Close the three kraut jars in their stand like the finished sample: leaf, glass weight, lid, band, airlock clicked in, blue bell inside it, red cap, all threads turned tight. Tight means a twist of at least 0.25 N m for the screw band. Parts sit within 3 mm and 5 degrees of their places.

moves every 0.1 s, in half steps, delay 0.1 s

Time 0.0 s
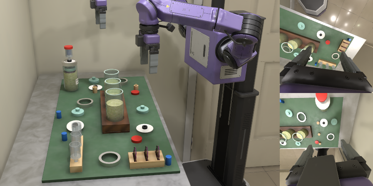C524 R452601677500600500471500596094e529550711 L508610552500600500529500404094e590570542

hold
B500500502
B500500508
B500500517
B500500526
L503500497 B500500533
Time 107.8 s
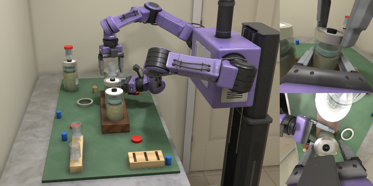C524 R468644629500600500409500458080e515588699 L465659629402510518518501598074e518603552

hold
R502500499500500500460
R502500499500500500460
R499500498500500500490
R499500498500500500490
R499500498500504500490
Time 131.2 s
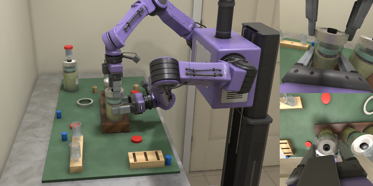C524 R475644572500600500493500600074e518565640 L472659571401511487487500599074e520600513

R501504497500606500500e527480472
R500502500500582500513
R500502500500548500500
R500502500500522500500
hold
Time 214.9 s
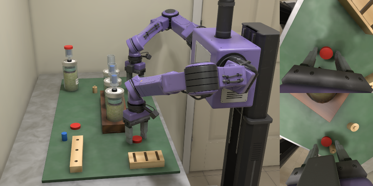C524 R495673656500600500421500561058e542601724 L498681543501600500420501439058e544592482

hold
hold
hold
hold
L501500502500500500493
L501500502500500500504
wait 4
L500480500
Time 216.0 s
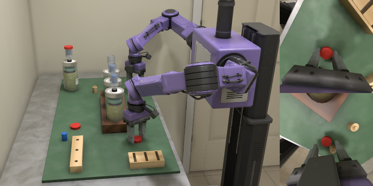C524 R495673656500600500421500561058e542601724 L498681543501600500420501439041e544592482

L500456500
L497420503e519468498
L493396508e521460502
L487382515e516452510
L483380521e509448520
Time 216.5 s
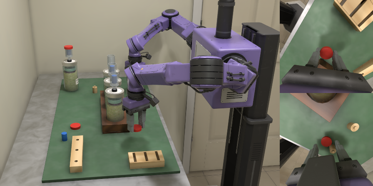C524 R495673656500600500421500561058e542601724 L496660545500600500421500439041e548585482

L479380527e502446528
L476382533500500500500e496448535
L470384540e492448544
L467390544e487450552
L463392548e481452559
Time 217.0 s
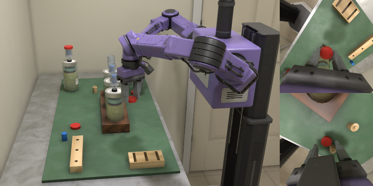C524 R495673656500600500421500561058e542601724 L490634553500600500420500439041e547573491

L458396552e477456566
L454402559e473460574
L451414565e470468582
L451438565e467478581
L454468559e467492571
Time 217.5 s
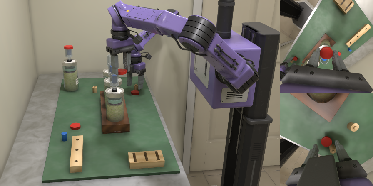C524 R495673656500600500421500561058e542601724 L479614567501600500420501439041e541564508

L467500542e473504546
L480520524e481510522
L491524509e489510505
hold
L500506500
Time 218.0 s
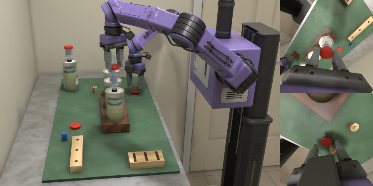C524 R495673656500600500421500561058e542601724 L476617572500600500420500439041e537566514

hold
hold
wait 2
L500506500
L498512501
L498520501
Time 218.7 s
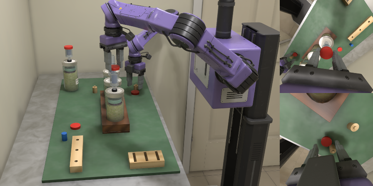C524 R495673656500600500421500561058e542601724 L476618572500600500420500439041e536566514

L497524499
L499524498
L500520500
L500514500
L500516500
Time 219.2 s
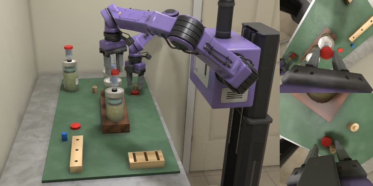C524 R495673656500600500421500561058e542601724 L475622572500600501420501439041e536567513

hold
hold
hold
hold
L500510500498500501512
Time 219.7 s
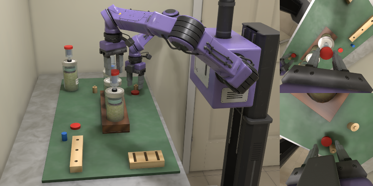C524 R495673656500600500421500561058e542601724 L475623572500600501421501439041e535567513

hold
hold
L500500500
hold
hold
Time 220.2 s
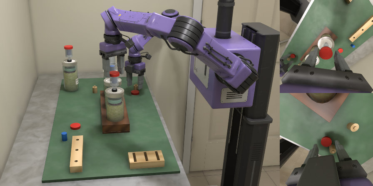C524 R495673656500600500421500561058e542601724 L475624572500600500421500439053e535568513

hold
hold
L500500500500500500503
hold
L500490500
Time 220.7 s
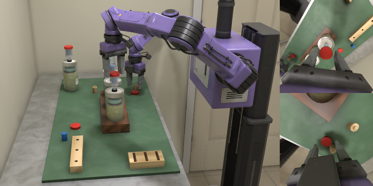C524 R495673656500600500421500561058e542601724 L475624572500600500421500439056e535567513

L500472500
L490458493500498500500
L473454484501492502500e500496509
L446472468501484506500e490508507
R500500500 L418498452502476510500e480520505
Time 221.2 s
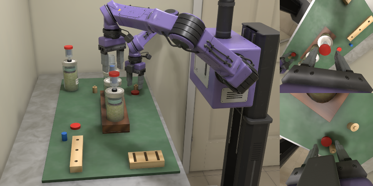C524 R495673656500600500421500561058e542601724 L472617570499600500422499437056e535566515

L402526442503470512500e475530503
L396546438504466514500e470538503
L399560439505464515480e470542501
L401570442506460517500e470546501
L406578444508460516500
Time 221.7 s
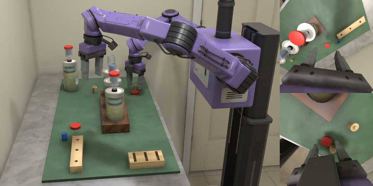C524 R495673656500600500421500561058e542601724 L448626556488599502443495418036e529575515

L412586448508458516500
L419594454510460517500
L426602459510460517500
L438610465510464517500
L452618472511466515500e479560492
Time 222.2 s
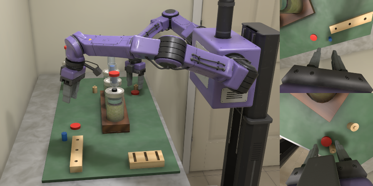C524 R495673656500600500421500561058e542601724 L432645546477597503469496405036e523587516

L467612480510474511500
L480592490506480508500
L489560496503488507500
L497530499
hold
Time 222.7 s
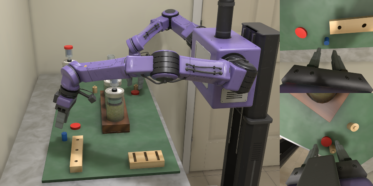C524 R495673656500600500421500561058e542601724 L426666543469595504486500401036e521595516

hold
hold
L503506501
L504514505
L504528505
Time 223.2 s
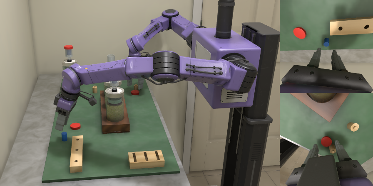C524 R495673656500600500421500561058e542601724 L426667543469595504486500401036e521595515

L503536503
L501534502
L500526500
hold
hold
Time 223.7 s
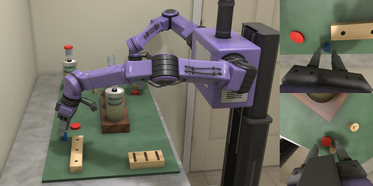C524 R495673656500600500421500561058e542601724 L426674543469595504486500401036e520598516

hold
L501500502500500500479
hold
hold
hold
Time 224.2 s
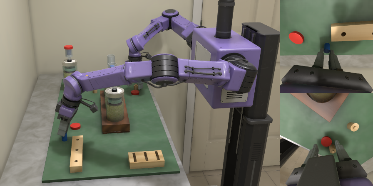C524 R495673656500600500421500561058e542601724 L426674543469595504486500401020e520598516

hold
L500500500500500500495
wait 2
L503480501502502499500
L506454508500504500500
L513424527499510498500e513464494
L523406549499516498500
L532400569499520498500
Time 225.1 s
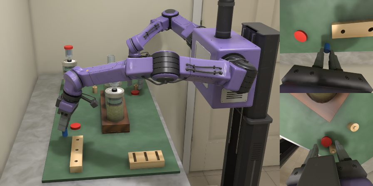C524 R495673656500600500421500561058e542601724 L428665546470595505482500402020e522592515

L539404579499522498500
L543412588499524498500
L543418593501526497500e509462520
L545424598501528497500e507468525
L545426598501530497500e506472528
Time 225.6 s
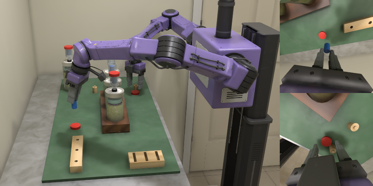C524 R495673656500600500421500561058e542601724 L437644565472595510465500406020e524581519

L549430601499530498500e507472534
L549430601500530500500
L550434603500530500500
L548436603502530499500
L549440605502530499500
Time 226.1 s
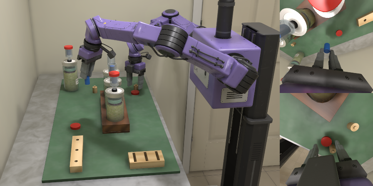C524 R495673656500600500421500561058e542601724 L448628589476596516443500418020e526575528

L550442607502528499500
L552444608503526501500e505488557
L552446608501526502500e505492564
L552450608501524502500e508496569
L550456607503520501500
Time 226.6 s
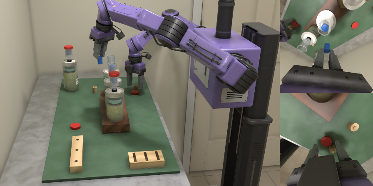C524 R495673656500600500421500561058e542601724 L460614616480595522426500433020e527572542

L542472591503516501500
L532488569503512501500
L518498538
hold
hold
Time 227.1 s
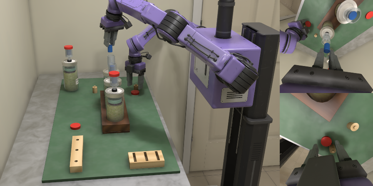C524 R495673657500600500421500561058e542601724 L466610630481595525420500440020e529572553

hold
hold
R500508500 L503508501
R500516500 L503518501
R502530499 L503528501
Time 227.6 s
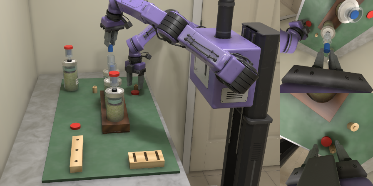C524 R495673656500600500421500561058e541601724 L467611630481595525420500440020e529572552

R502538499 L500534500
R500536500 L500536500
R500528500 L500534500
L500528500
L502524499
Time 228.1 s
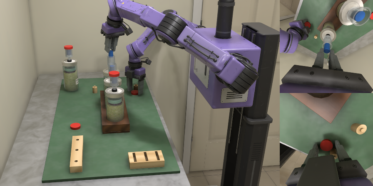C524 R495681656500600500421500561058e540601723 L467619631482595525420501439020e528573550

hold
hold
L499500498
R500500500500500500478
hold
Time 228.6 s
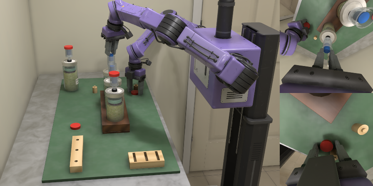C524 R495681656500600500421500561052e540601724 L467621630481595525420500440020e528573550

L500500500
hold
R500500500500500500493
R500500500500500500504
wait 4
R500482500 L500500500500500500510
R500462500
R499436498e514500507
R499420498 L502496499e497504497
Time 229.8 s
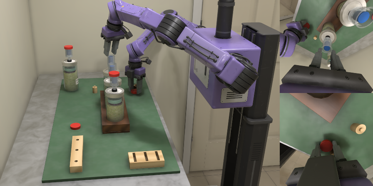C524 R495677657500600499421500561041e541601724 L467621630482595525420500439030e528574550

R495400494502502499500 L497484495
R490384489 L493472485
R482376480502504499500 L480472465
R477374473 L469482442500500500528
R466378465500504500500 L455502417
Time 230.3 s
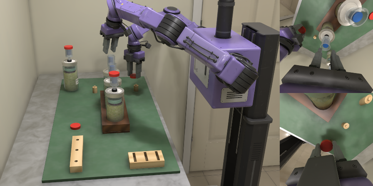C524 R493652654500600500422500563041e541592722 L465617627481595525420500440032e527573547

R460382457500504500500 L446522402
R452388449500506500500e464418442 L441538395e482524433
R446394446500506500500e462424432 L441548397e481532436
R438402438e458430423 L443556401e483536440
R434412434500504500500e456436415 L445562404e486536445
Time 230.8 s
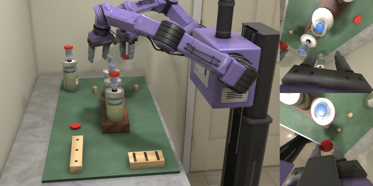C524 R483626644500600500425500566041e533574708 L452624605482595525420501440058e524578533

R432434430500504500500 L447568405e486540451
R436458433 L449574409e487544458
R451490450 L451582413e489548461
R468512469499502503500 L454586420e488550468
R483520488 L459592426e486552475
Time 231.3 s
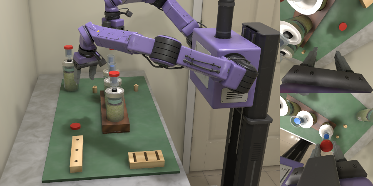C524 R469615629501600501426500567041e524567692 L441640583482595525420501440058e521589523

R494514496 L464600435e489556481
L471608447e490556487
R500502500 L476612458e492558493
L485596472e492552497
L493572485
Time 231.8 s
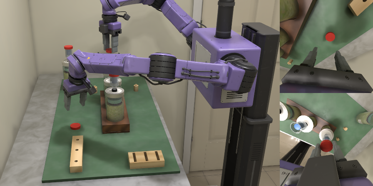C524 R468617628500600500426500568041e523567692 L433664570482595525420501440058e518602520

L498538496
L500516500
L500502500
hold
hold
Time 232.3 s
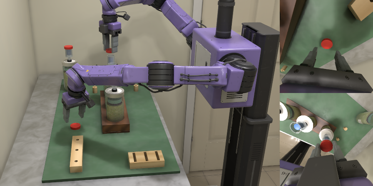C524 R468617628500600500426500568041e523567692 L433671569482595525420501440058e518604521

R501506502 L502506499
R503512503 L504516500
R503520503 L504530500
R501522502 L503540501
R501522502 L502538499
R500520500 L500528500
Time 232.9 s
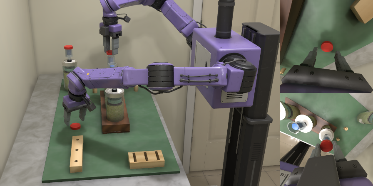C524 R468621629500600500426500568041e523569693 L433677569482595525420501440058e517607521

R500516500 L500516500
R500512500
L500500500
hold
hold
